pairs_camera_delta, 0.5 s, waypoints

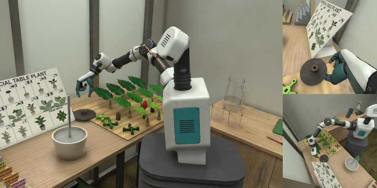R -322 5 1737, 1 100 3, -99 1 -16, 26, tips 15 19 124, 15 75 126, 6 43 74, -9 40 66, -21 39 60. Base. Camera 823, 6 -91 -40

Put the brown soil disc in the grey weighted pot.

position x=+6 y=+30 z=-49 rotation rx=+0.8 ry=-9.4 rz=-3.8 grip=+1 thumb thumb_x=+0 thumb_y=-1 thumb_z=+0 index index_x=+0 index_y=+0 index_z=+0 middle middle_x=+0 middle_y=+0 middle_z=-1 little little_x=+0 little_y=+0 little_z=-1 | base forward=+0 left=+0 turn_left=+0.0
